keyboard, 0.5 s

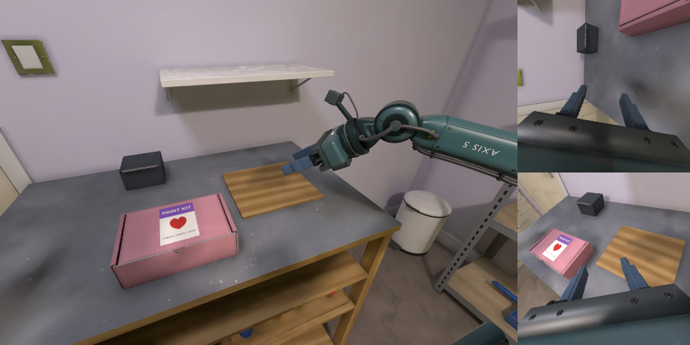R 78 236 439, -72 58 39, 48 0 88, 60. L -427 237 245, -10 58 81, 6 82 -57, 60. Base. Head -21 31. Camera 415, 0 51 86, 100 0 0

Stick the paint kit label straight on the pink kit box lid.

esc
